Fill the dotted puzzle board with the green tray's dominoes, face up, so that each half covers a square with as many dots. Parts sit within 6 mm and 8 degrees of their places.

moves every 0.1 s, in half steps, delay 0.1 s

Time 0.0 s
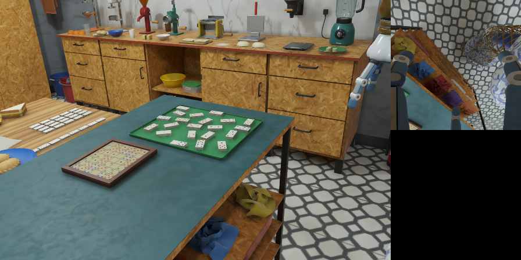C525 R609566443500600501482500402142t500418647i571541647m429541647e633509364

hold
B501498499
B503492496
B507483491
B510474486
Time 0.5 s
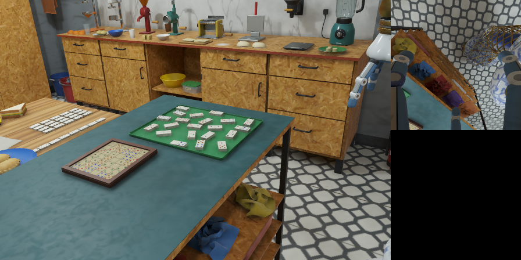C525 R609566445500600501482501402142t500418647i571541647m429541647e632509366

B513466482
B516459479
B519453475
B521447472
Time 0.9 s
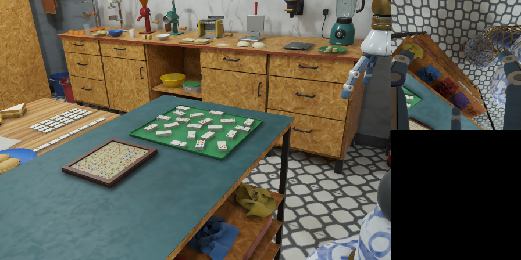C525 R612566461500600501476501403142t500418647i571541647m429541647e631509379

B522442469
B523438467
B524436466
B525435465
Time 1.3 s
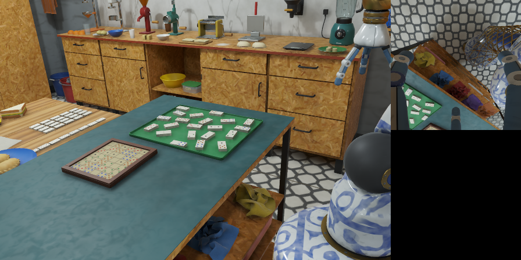C525 R620566489500600501466501406142t500418647i571541647m429541647e630509408

B525434465
B525434466
B524436467
B523440468
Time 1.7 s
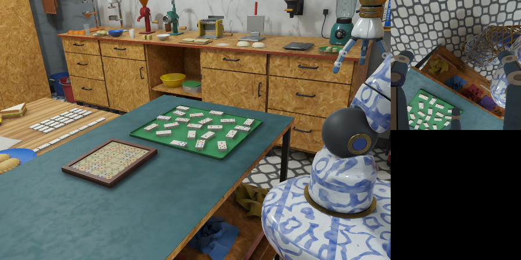C525 R630566517500600501456500410142t500418647i571541647m429541647e632509435

B521445470
B519450473
B517456477
B515462481
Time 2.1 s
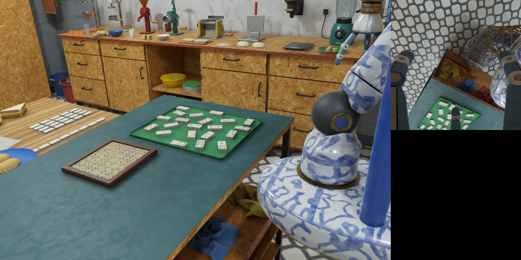C525 R640566535500600500450500413142t500418647i571541647m429541647e635509451

B512470484
B509478488
B506487493
hold
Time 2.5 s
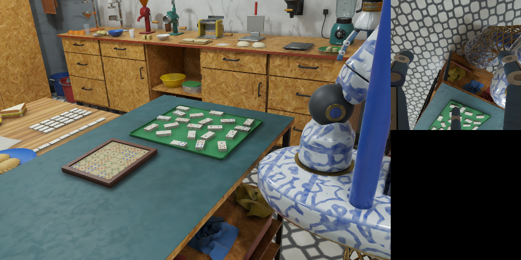C525 R646566546500600500446500416142t500418647i571541647m429541647e638509463

hold
hold
hold
hold
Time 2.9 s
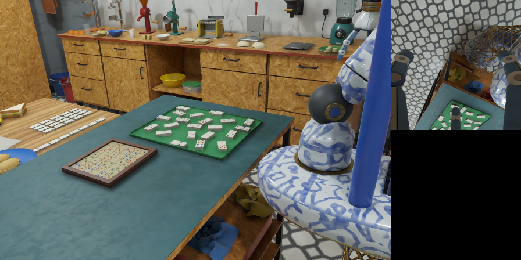C525 R646566546500600501446500416142t500418647i571541647m429541647e638509465

hold
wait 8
R496502501500502500500t500506500i495497500m505497500
R487504502500506500500t500512500i490494500m510494500
R470510503500516500500t500511500i490494500m510494500
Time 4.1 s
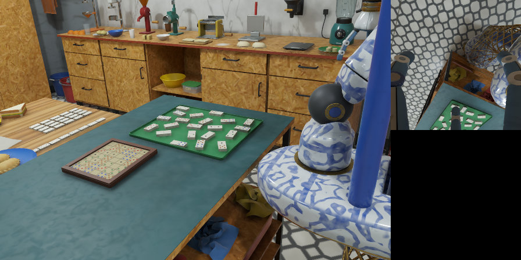C525 R645567546500600501445500416140t500422647i568539647m432539647e638509465

R450518505500524500500t500509499i491495499m509495499
R428526509500534500500t500506500i491495500m509495500
R415530511500540500500t500505500i490495500m510495500
R408532511500544500500t500506500i490494500m510494500
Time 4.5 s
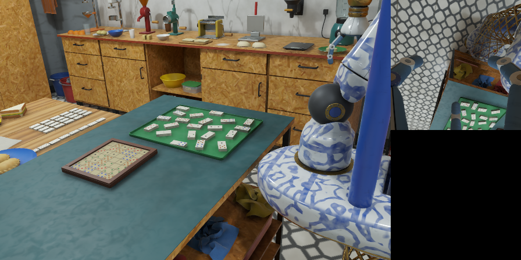C525 R633571547500600500429501429113t500434647i555532647m445532647e632505465

R409534509500544500500t500507500i490494500m510494500
R409534509501546503500t500508500i490494500m510494500
R408534511501546503500t500508500i490494499m510494499e436476522
R408532511500544500500t500508500i490494495m510494495
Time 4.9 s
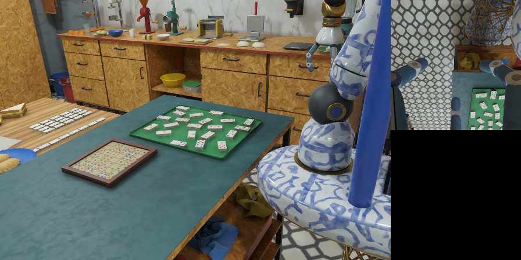C525 R613579549500600500410500457089t500442647i543525647m457525647e621500469

R408532511500544500500t500508500i490494491m510494491
R408534511501546503500t500509500i489494487m511494487
R408534511501546503500t500510497i490494490m510494490
R408532511500544500500t500512492i495497495m505497495
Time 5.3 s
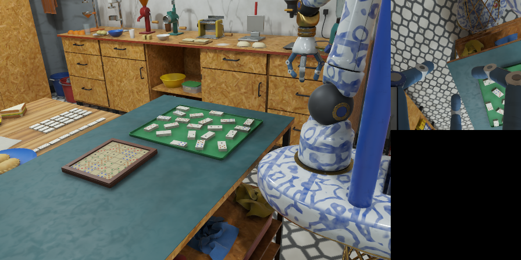C525 R593586551500600500401500489061t500453647i529517636m471517636e608496475

R408532511500544500500t500511489i497498499m503498499
R408534511502544501500t500512489i497498500m503498500
R408534511502546501500t500510494i499500500m501500500
R407534510501546503500t500505500i493496496m507496496
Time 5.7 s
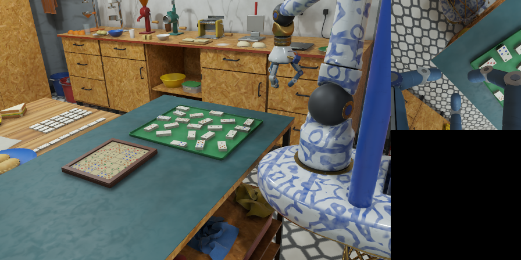C525 R574593553501600500402501522043t500468635i525514633m475514633e605497484

R408534513501546503500t500495503i499500500m501500500
R408532513502544501500t500499498
R407532510500544500500t500501497e461520557
R407534510500546500500t500504497e453522555
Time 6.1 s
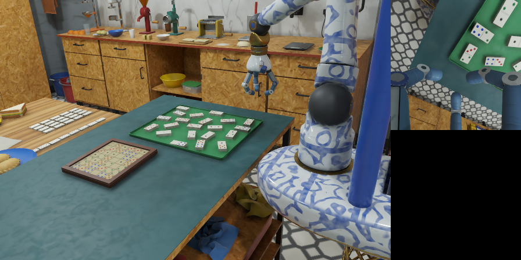C525 R554601556501600500415501553040t500469634i523513633m477513633e601502497

R407534510502546501500t500503499e459530558
R408534511502544501500e466536561
R413532510501542503500e468540561
R424526508501538503500t500501500e467536546
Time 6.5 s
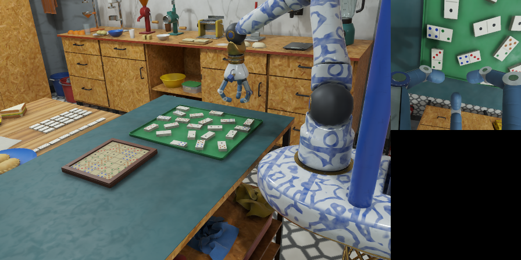C525 R534608558501600500437501577038t500472632i523514633m477514633e592508511

R442520505502530501500e472530535
R463512503502518501500e486522525
R482506503501508503500e498512514
Re503504505
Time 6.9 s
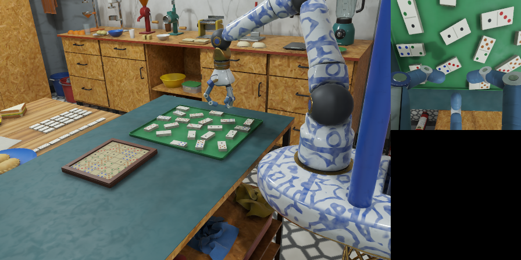C525 R523612559501600500452500588038t500473633i523514633m477514633e586515519

hold
R500500500500500500500
hold
R500502500
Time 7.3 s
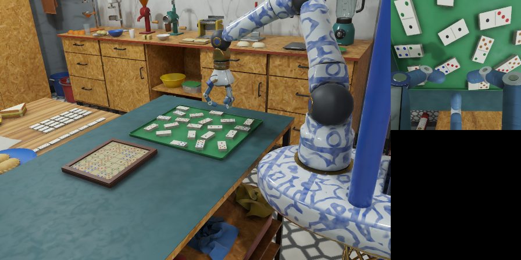C525 R523612559500600500453500588038t500473633i523514633m477514633e586516520

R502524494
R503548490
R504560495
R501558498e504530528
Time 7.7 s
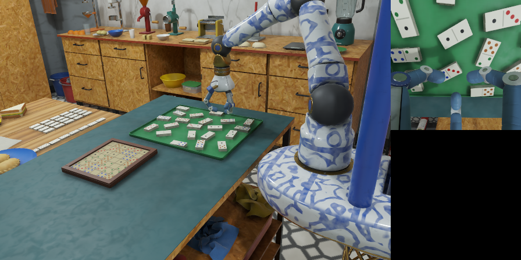C525 R523619558500600500453500588038t500473633i523514633m477514633e586517521

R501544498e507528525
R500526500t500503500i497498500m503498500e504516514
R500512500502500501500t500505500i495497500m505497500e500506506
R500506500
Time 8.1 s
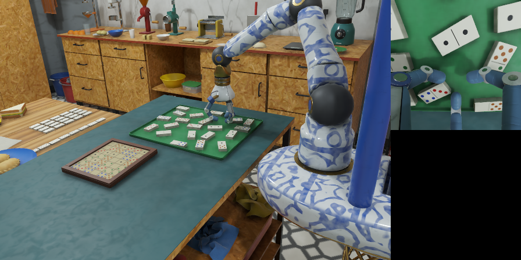C525 R523627558500600500453500588035t500474633i522513633m478513633e586522526

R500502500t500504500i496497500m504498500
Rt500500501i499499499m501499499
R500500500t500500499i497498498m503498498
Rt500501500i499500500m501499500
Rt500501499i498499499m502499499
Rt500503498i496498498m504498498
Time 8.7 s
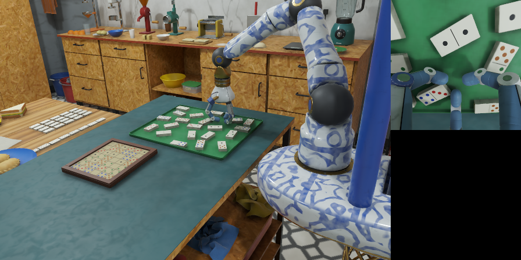C525 R523628558500600501453499588024t500479632i517510632m483510632e586523527

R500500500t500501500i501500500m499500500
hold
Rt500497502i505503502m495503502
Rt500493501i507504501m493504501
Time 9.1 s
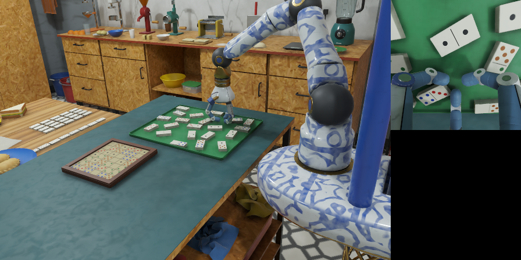C525 R523628558500600501453499588023t500480632i517510632m483509632e586523527

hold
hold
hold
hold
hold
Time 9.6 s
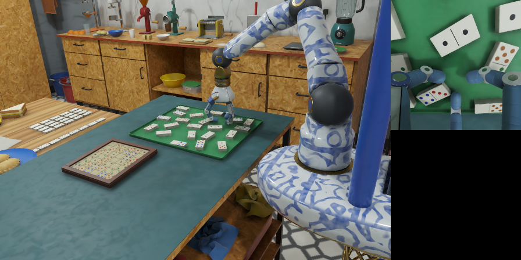C525 R523628558500600501453499588037t500473633i523513633m477513633e586523527

R500492500
R500484500
R501468498500506500500
R500456500500514500500
R500458500500534500500
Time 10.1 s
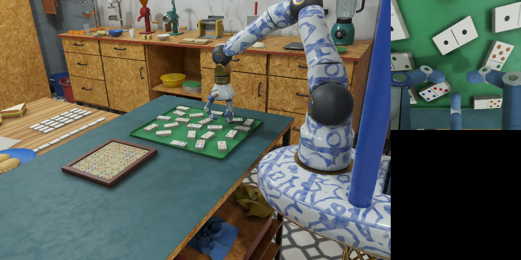C525 R523623558500600501456499590037t500473633i523513633m477513633e587520524

R500470500500556500500
R500482500500578500500e494488486
R500490500500594500500e499496496
R500496500500602500500e497496497
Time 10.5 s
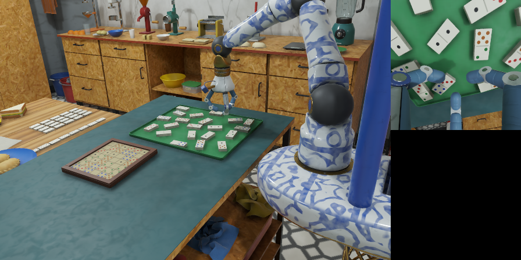C525 R523617558500600501501499600037t500473633i523513633m477513633e586517521

R500498500500604500500e498498499
R500500500500604500500e500500500
R500500500500606500500e500500500
R500502500500604500500e500500500
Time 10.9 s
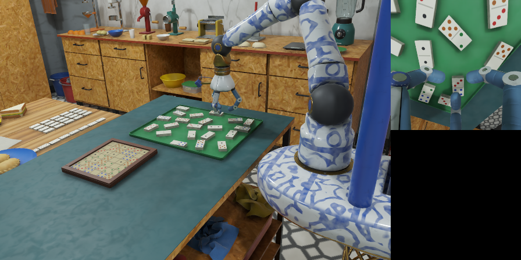C525 R524617558500600500570500571037t500473633i523513633m477513633e586517521

R501504498500600500500
R501512498500586500500
R500518500500568500500
R500522500500542500500
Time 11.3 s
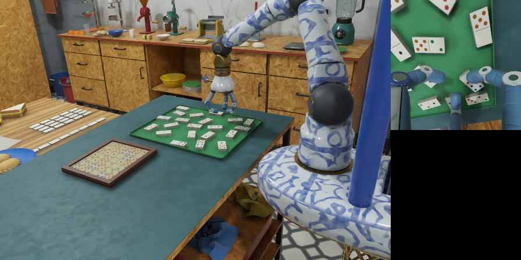C525 R523618558500600500599500517037t500473633i523513633m477513633e584516520

R500524500502520501500
R500516500502508501500
R500504500500502500500
hold
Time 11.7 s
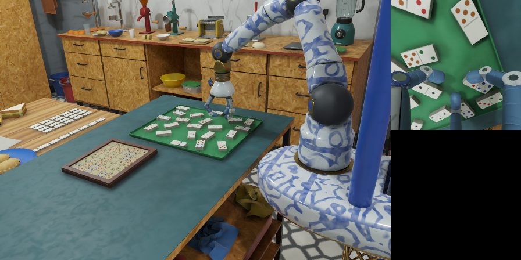C525 R523623558500600500600500496037t500473633i523513633m477513633e582516520

hold
R500494500
R502486501
R514474502
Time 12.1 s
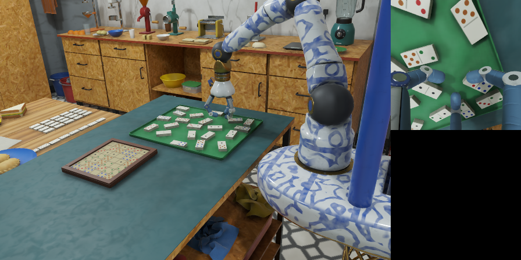C525 R523622558500600500600500496037t500473633i523513633m477513633e582516520

R529472503500498500500
R537500503
R532530506
R520528504
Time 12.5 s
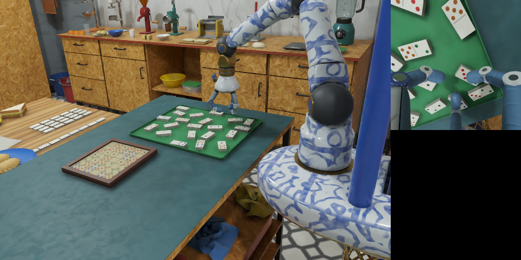C525 R528619558500600500600500497037t500473633i523513633m477513633e585514518

R506510500
hold
hold
R500510500499500502500
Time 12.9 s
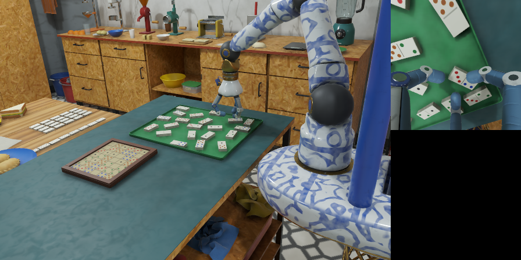C525 R531623559500600500600500497037t500473633i523513633m477513633e586515519

R502520501
R502522501
R500518500t500504500i498499500m502499500
R498512499t500506500i496498500m504498500
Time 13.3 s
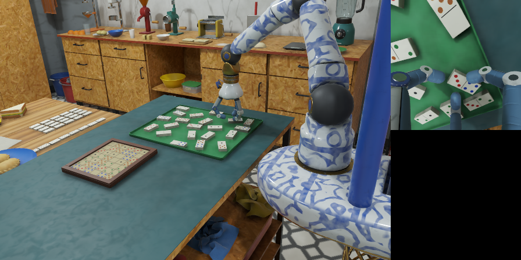C525 R531626559499600500600501497037t500473633i523513633m477513633e586517521

R500508500t500506500m504498500
Ri496498500m504498500
Rt500500499i498499499m502499499
R500500500t500501498i496498497m504498497
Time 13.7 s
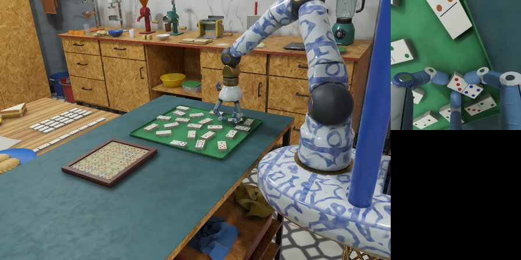C525 R531628559499600500600501497028t500479633i520511633m480511633e586517522

hold
Rt500502499i495498497m505498497
hold
hold
R500494500
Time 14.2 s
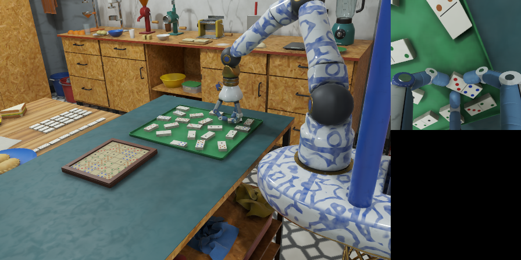C525 R531628559499600500600501497027t500481631i520510632m480510632e586517522

R498488499500498500500
R495474496500496500500
R487464489500492500500
R464468476501478503500
